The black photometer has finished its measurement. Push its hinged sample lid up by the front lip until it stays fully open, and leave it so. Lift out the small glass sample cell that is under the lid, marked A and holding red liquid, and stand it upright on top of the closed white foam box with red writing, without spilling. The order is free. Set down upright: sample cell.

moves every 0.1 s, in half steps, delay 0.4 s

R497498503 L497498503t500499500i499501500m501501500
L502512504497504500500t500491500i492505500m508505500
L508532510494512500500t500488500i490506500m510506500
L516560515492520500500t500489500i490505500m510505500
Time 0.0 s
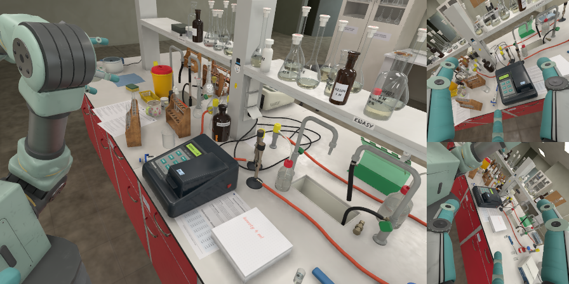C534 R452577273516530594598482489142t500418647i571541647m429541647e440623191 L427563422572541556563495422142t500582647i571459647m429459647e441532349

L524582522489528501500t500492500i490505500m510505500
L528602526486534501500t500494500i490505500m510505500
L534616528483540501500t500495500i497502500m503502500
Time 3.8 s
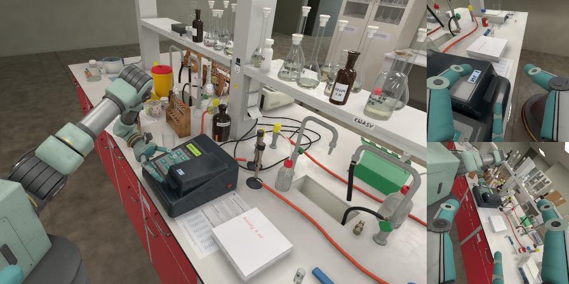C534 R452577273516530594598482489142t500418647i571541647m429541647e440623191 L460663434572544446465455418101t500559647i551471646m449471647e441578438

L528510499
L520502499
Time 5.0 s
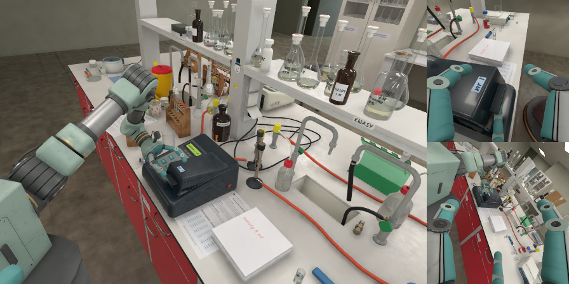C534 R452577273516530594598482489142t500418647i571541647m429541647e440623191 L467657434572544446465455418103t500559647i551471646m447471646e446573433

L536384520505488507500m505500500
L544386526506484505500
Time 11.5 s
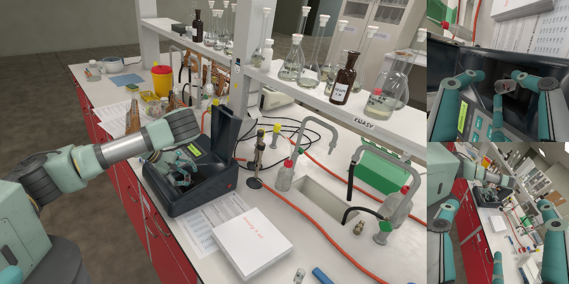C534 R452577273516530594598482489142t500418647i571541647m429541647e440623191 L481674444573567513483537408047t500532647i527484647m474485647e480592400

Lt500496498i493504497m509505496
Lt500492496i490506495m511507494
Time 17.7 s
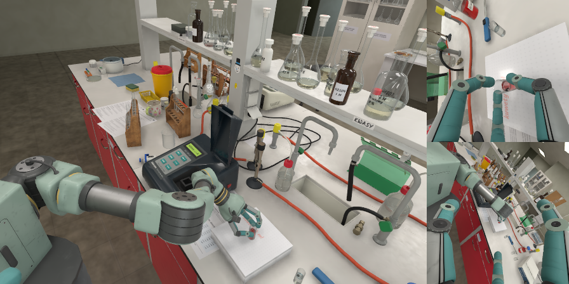C534 R452577273516530594598482489142t500418647i571541647m429541647e440623191 L543682391574565481448538424038t500531646i518489643m475485647e487611341

L496496502
L487490505
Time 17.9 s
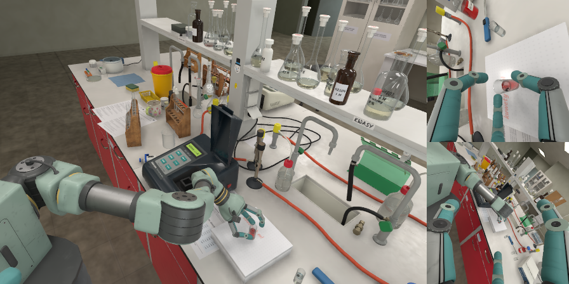C534 R452577273516530594598482489142t500418647i571541647m429541647e440623191 L543682391574565481448538424055t500537646i529483646m468482647e487611341

L475478507
L461462510
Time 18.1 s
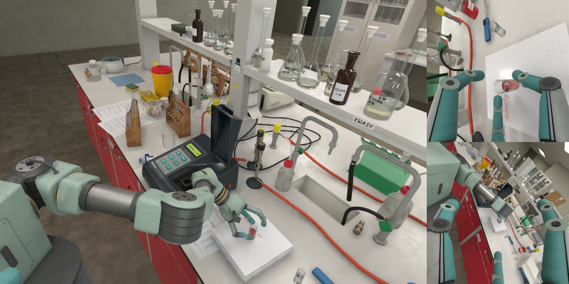C534 R452577273516530594598482489142t500418647i571541647m429541647e440623191 L543681391574565481448538424059t500537646i532482646m467481647e487611341

L450450514
L440434516e498438511
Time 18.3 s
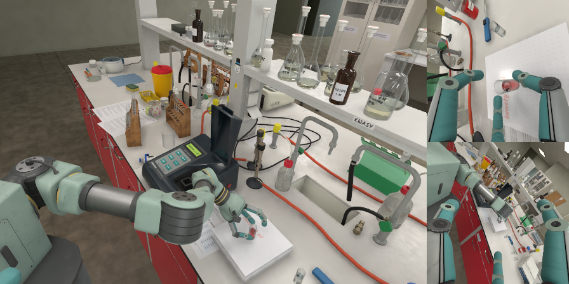C534 R452577273516530594598482489142t500418647i571541647m429541647e440623191 L542681391574565481448538424059t500537646i532481646m467481647e487611341

L434422519
L437414518
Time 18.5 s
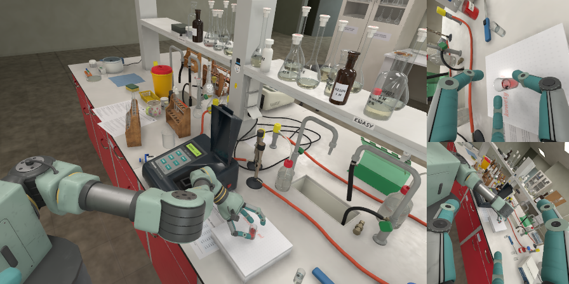C534 R452577273516530594598482489142t500418647i571541647m429541647e440623191 L540679391574565482448538424059t500537646i532481646m467481647e487609341

L443418515
L452430514
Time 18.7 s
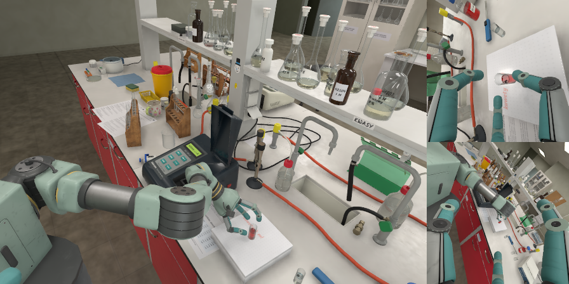C534 R452577273516530594598482489142t500418647i571541647m429541647e440623191 L536674392574565482448538424059t500537646i532481646m467481647e487604341

L464444510
L476464508
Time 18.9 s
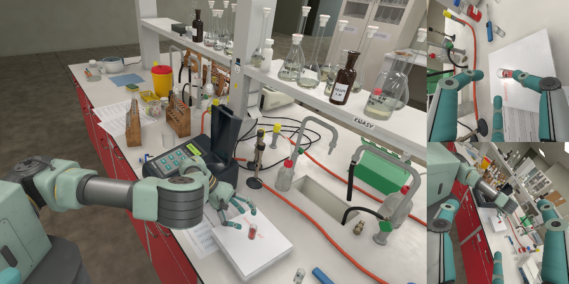C534 R452576273516530594598482489142t500418647i571541647m429541647e440623191 L530668394574565482448538424059t500537646i532481646m467481647e486597343

hold
hold
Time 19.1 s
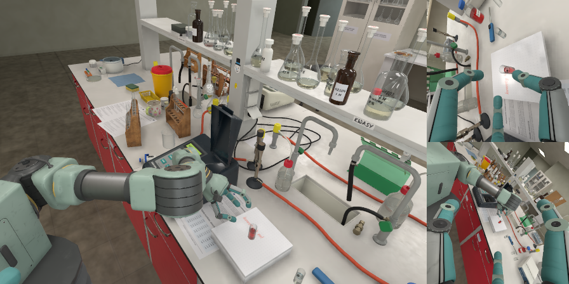C534 R452577273516530594598482489142t500418647i571541647m429541647e440623191 L525660395574565482448538424059t500537646i532481646m467481647e485591344

L497496500
hold
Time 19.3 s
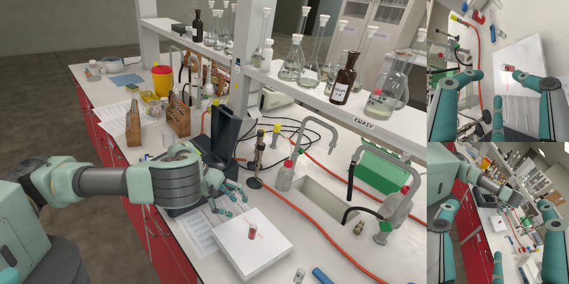C534 R452577273516530594598482489142t500418647i571541647m429541647e440623191 L524658395574565482448538424059t500537646i532481646m467481647e485587344

hold
hold
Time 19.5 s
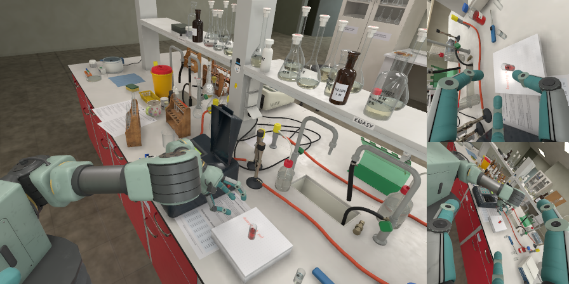C534 R452577273516530594598482489142t500418647i571541647m429541647e440623191 L523657396574565482448538424059t500537646i532481646m467481647e484586345

hold
hold
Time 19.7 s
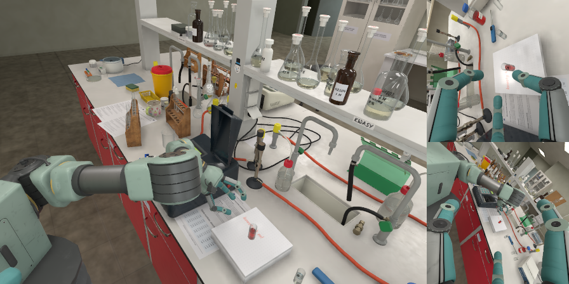C534 R452577273516530594598482489142t500418647i571541647m429541647e440623191 L523657395574565482448538424059t500537646i532481646m467481647e484586345

hold
hold
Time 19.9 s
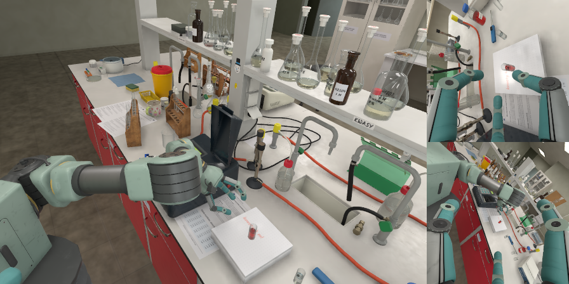C534 R452577273516530594598482489142t500418647i571541647m429541647e440623191 L523657395574565482448538424059t500537646i532481646m467481647e484586345

hold
hold
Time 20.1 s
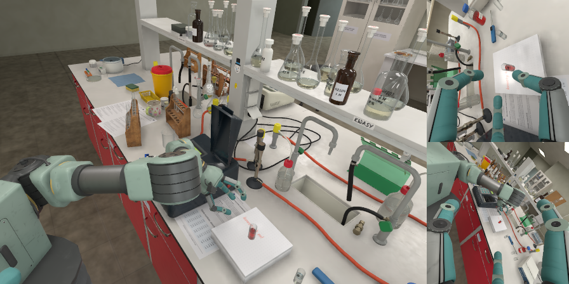C534 R452577273516530594598482489142t500418647i571541647m429541647e440623191 L523657395574565482448538424059t500537646i532481646m467481647e484586345

hold
hold
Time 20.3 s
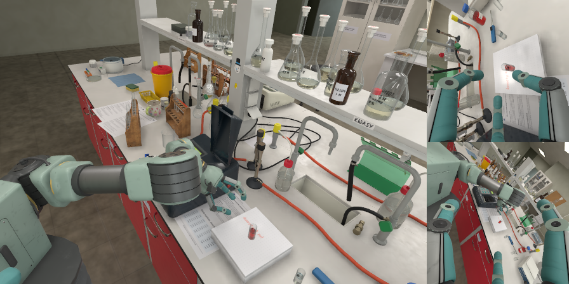C534 R452577273516530594598482489142t500418647i571541647m429541647e440623191 L523657395574565482448538424059t500537646i532481646m467481647e484586345

done
